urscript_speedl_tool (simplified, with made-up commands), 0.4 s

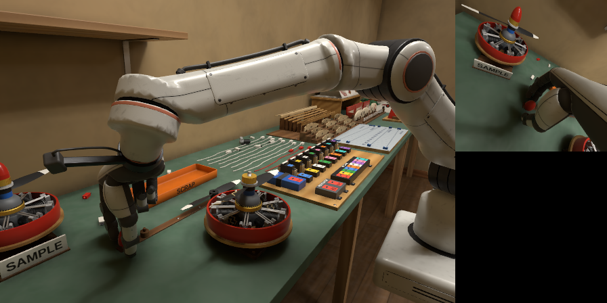R -190 319 475, 1 100 0, -54 0 84, 43, tips 21 34 177, 34 99 178, 9 99 178, -14 58 88, -31 56 79. Base. Camera 334, 0 29 96, 100 -1 0

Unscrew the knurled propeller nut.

speedl(in_tool([-0.002, 0.001, -0.049, 0.00, 0.00, 0.00]), a=5)
rq_move(173)
set_thumb([0.000, 0.000, 0.000])
set_index([0.000, 0.000, 0.000])
set_middle([0.000, 0.000, 0.000])
set_ring([0.000, 0.000, 0.007])
set_little([0.001, -0.001, 0.006])
set_base([0.000, 0.000, 0.000])
